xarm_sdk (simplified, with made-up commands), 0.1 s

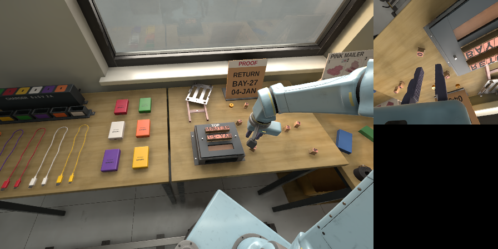R 389 227 115, 0 1 -100, -40 92 1, 25. Base. Camera -4 229 628, 45 35 -82, 62 -78 0
arm.set_servo_cartesian([389.4, 227.1, 115.1, 179.6, 0.3, -156.2])
arm.set_gripper_position(292)
base.move(0.0, 0.0, 0.0)

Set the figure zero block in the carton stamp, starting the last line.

arm.set_servo_cartesian([404.6, 208.5, 106.0, 179.6, 0.3, -173.6])
arm.set_gripper_position(286)
base.move(-0.1, 0.1, 0.0)
